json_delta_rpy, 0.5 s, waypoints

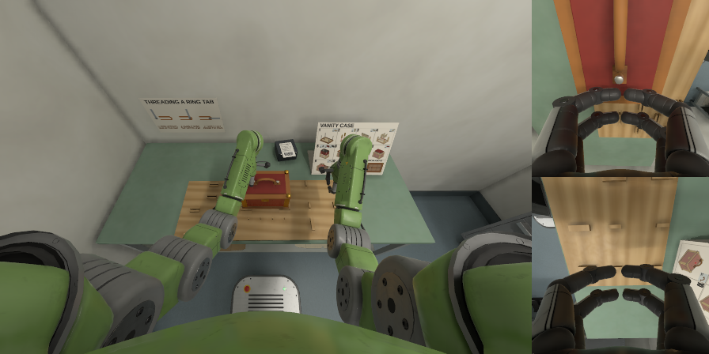R 515 -299 187, 0 0 -100, 100 1 0, 6, tips 18 -13 130, 18 9 130, -18 10 130, -18 -10 130. L 559 86 172, 0 12 -99, -100 -1 0, 3, tips 18 12 131, 18 -7 130, -18 -9 130, -18 9 130. Base. Head 0 56. Camera 106 -2 873, 56 0 -83, 0 -100 0

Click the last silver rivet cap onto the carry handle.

{"right": {"position": {"x": -0.5, "y": 0.9, "z": 0.6}, "grip": 0.42, "thumb": {"thumb_x": 0.0, "thumb_y": -22.0, "thumb_z": 3.0}, "index": {"index_x": 0.0, "index_y": 25.0, "index_z": 2.0}, "middle": {"middle_x": 0.0, "middle_y": 25.0, "middle_z": 2.0}, "ring": {"ring_x": 0.0, "ring_y": -24.0, "ring_z": 2.0}}, "left": {"position": {"x": -41.3, "y": 117.8, "z": 30.7}, "rotation": {"roll": -4.8, "pitch": 0.6, "yaw": -0.1}, "grip": 0.42, "thumb": {"thumb_x": 0.0, "thumb_y": 23.0, "thumb_z": 3.0}, "index": {"index_x": 0.0, "index_y": -27.0, "index_z": 2.0}, "middle": {"middle_x": 0.0, "middle_y": -25.6, "middle_z": 1.6}, "ring": {"ring_x": 0.0, "ring_y": 26.0, "ring_z": 2.0}}, "base": {"forward": -0.1, "left": -0.1, "turn_left": 0.0}, "head": {"pan": 0.2, "tilt": 0.0}}
